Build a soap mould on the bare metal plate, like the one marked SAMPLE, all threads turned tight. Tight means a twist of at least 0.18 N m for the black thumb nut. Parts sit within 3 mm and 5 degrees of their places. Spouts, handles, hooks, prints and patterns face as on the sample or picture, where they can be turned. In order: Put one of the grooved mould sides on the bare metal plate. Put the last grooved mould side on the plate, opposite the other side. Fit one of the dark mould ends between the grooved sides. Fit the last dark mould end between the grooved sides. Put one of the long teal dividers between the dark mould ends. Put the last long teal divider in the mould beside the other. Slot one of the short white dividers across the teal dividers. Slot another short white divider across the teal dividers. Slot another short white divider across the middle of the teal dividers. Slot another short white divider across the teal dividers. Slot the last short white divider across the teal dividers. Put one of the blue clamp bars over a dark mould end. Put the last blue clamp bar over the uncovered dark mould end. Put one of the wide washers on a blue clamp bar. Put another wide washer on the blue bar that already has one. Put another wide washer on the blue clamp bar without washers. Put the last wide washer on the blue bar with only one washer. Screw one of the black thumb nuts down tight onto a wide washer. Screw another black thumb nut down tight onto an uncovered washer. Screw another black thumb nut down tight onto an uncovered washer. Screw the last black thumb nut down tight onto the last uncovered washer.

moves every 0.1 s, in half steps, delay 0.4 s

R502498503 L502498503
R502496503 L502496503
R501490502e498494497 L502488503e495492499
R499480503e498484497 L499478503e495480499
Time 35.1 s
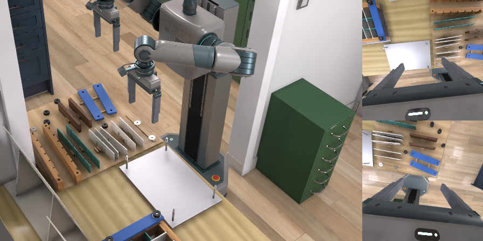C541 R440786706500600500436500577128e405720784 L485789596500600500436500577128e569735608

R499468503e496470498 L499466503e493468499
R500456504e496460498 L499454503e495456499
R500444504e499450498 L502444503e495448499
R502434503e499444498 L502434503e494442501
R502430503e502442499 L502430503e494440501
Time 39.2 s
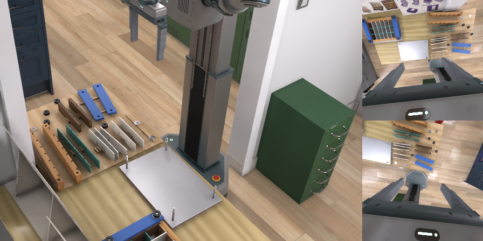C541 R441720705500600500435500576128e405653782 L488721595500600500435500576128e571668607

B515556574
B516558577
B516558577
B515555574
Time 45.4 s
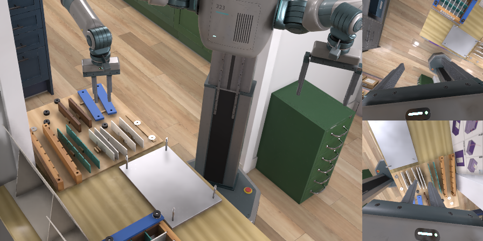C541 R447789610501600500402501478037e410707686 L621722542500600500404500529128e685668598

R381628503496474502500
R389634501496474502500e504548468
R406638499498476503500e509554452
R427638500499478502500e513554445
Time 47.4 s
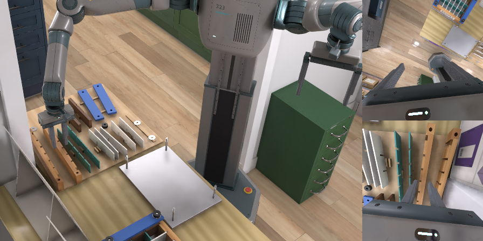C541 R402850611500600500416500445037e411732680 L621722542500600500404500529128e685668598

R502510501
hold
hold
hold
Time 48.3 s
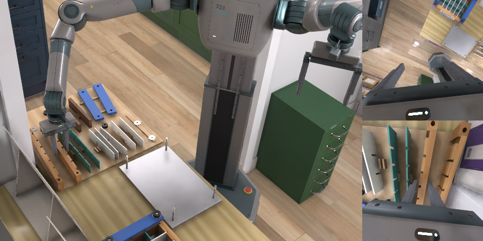C541 R402859610500600500417500444037e413738676 L621722542500600500404500529128e685668598

hold
hold
hold
R504496505
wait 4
R501476503e498486499
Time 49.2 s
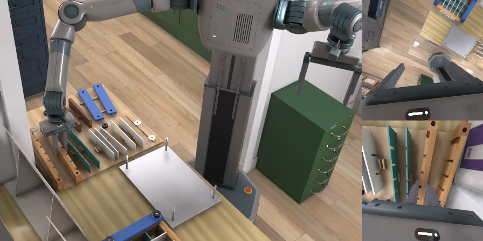C541 R402859610500600500417500445023e413738676 L621722542500600500404500529128e685668598

R502452501e494472506
R505412499e489450519
R516380496
R555374476
R598390457500498500500
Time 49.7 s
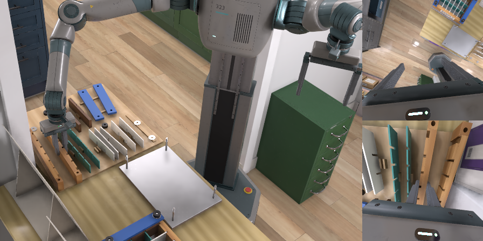C541 R403859610500600500417500444023e412737676 L621722542500600500404500529128e685668598

R638422436e514466443
R656450423500496500500e524476417
R667470418e535482394
R671480418500496500500
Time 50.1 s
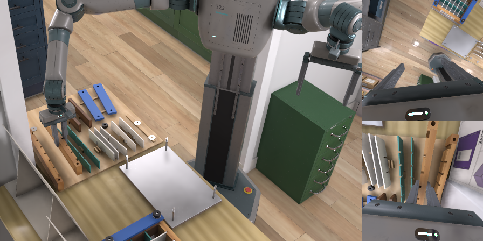C541 R405844609500600500417500445023e410729681 L621722542500600500404500529128e685668598

R672484421
R668488423500496500500
R655492430e564502384
R638496436498496499500e565506394
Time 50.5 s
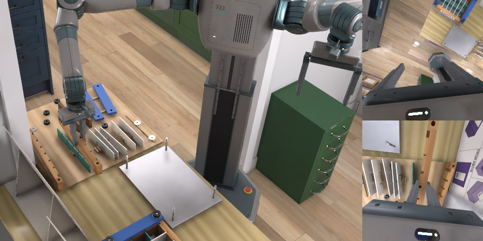C541 R427834598500600500418500443023e413724671 L621722542500600500404500529128e684668598

R608498451e553506420
R578498464e541506440
R546498480 Le494500494
hold
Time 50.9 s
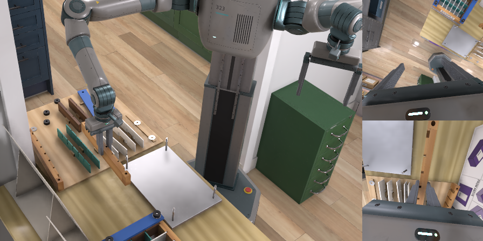C541 R453832585499600501418500442023e421724652 L621722542500600500404500529128e685668598

R507496499
hold
hold
hold
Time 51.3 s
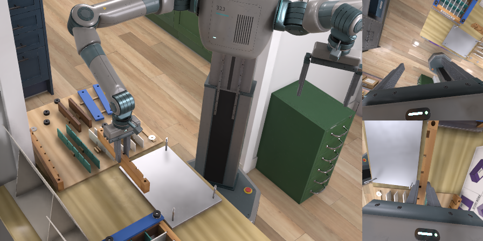C541 R468833578499600500419500441023e429724642 L621722542500600500404500529128e685669598

hold
hold
R498496503
hold
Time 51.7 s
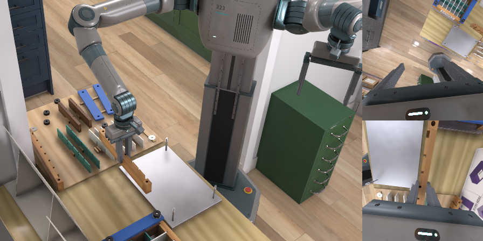C541 R469833577500600500419500441023e429723641 L621722542500600500404500529128e685668598

hold
hold
hold
R517498494
R537500484
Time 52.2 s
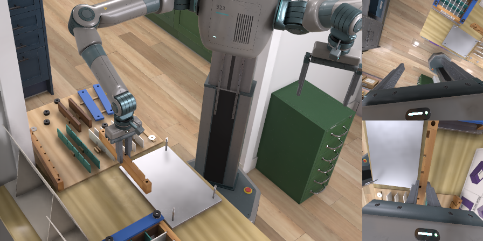C541 R469833577500600500419500441023e429723641 L621722542500600500404500529128e685668598

R568504470500498500500
R592506456
R611510446499496502500
R615516444
R594522457
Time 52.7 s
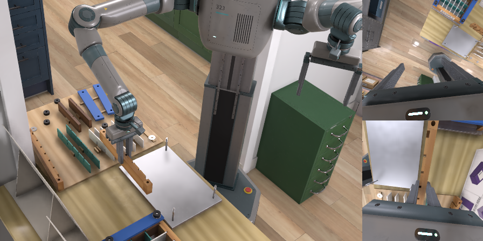C541 R471833576500600500419500441023e430724639 L621722542500600500404500529128e685668598

R564524472499498497500e554526455
R532518488
hold
hold
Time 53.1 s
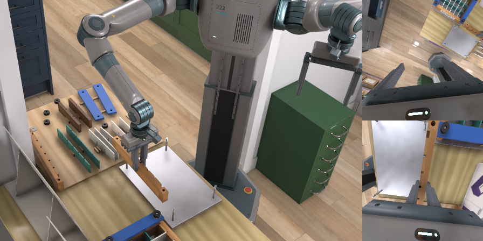C541 R486835569499600500420499440023e441727628 L621722542500600500404500529128e685668598

hold
hold
hold
R499498502499500502500
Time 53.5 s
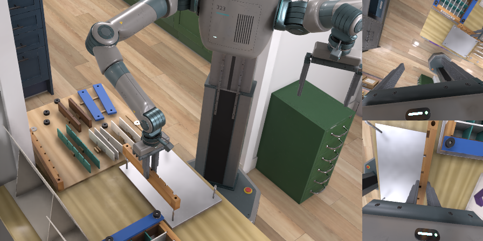C541 R494839565500600500421500439023e447730623 L621722542500600500404500529128e685668598

R497498501
R496500502
R496502502501502498500
R498504503
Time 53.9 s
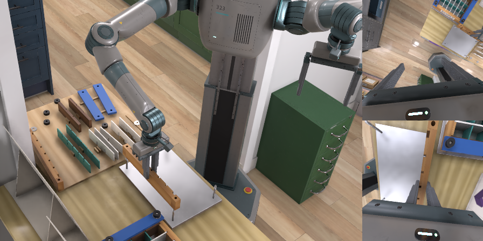C541 R494839565500600500421500439023e447730623 L621722542500600500404500529128e685668598

R499506502
R499506502
R501504503
R501502503
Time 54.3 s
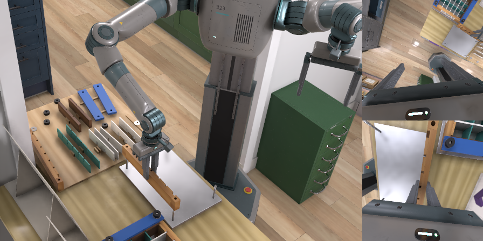C541 R494839564500600500421500439023e447730623 L621722542500600500404500529128e685668598

hold
hold
hold
R498504503
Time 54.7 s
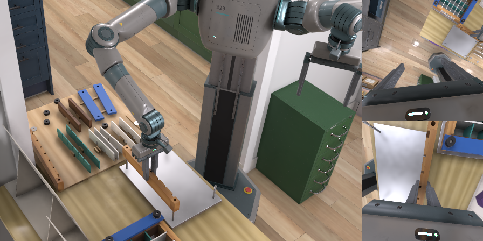C541 R494841564501600500420501440023e447731623 L621722542500600500404500529128e685668598

R498510503
R498516503
R501516503
R501512503
R501508503
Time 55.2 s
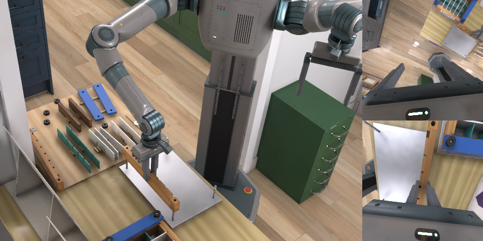C541 R494841564500600500420501440023e447732623 L621722542500600500404500529128e685668598

R499506502
R499506502
hold
hold
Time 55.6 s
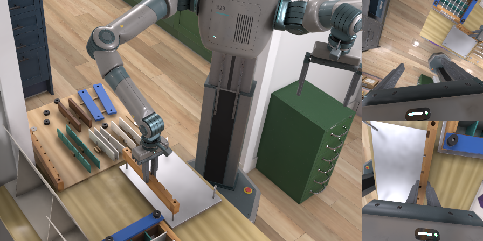C541 R494844565500600500420501440023e448734623 L621722542500600500404500529128e685668598

hold
hold
R500510504
R500522504
